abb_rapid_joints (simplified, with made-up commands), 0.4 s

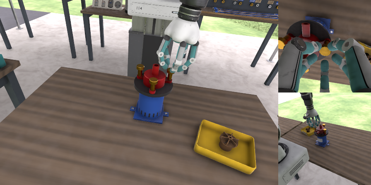R joints -19 26 114 -9 40 -17, 522 137 208, 3 -10 -99, 73 69 -4, 31, tips 0 -24 146, 23 -7 146, 14 19 147, -14 19 146, -23 -7 147. Torso joints 776. Base. Camera 1047 107 475, -79 -11 -60, -19 98 7
MoveAbsJ [-19.5,25.9,114.0,-9.1,40.2,-17.2], v10, fine, tool0;
g_MoveTo 31.4;
Set_thumb [0.0,-23.8,146.3];
Set_index [22.6,-7.4,146.4];
Set_middle [13.6,19.4,146.5];
Set_ring [-13.8,19.2,146.1];
Set_little [-22.9,-7.3,146.6];
Set_torso [776.3];
Set_base [0.0,0.0,0.0];

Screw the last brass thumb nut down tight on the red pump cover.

MoveAbsJ [-19.5,25.8,114.2,-9.0,40.1,-66.4], v10, fine, tool0;
g_MoveTo 31.5;
Set_thumb [0.0,-23.2,146.3];
Set_index [22.3,-7.0,146.4];
Set_middle [13.9,19.6,146.3];
Set_ring [-13.9,19.2,146.1];
Set_little [-22.2,-7.4,146.7];
Set_base [0.0,-0.1,0.0];
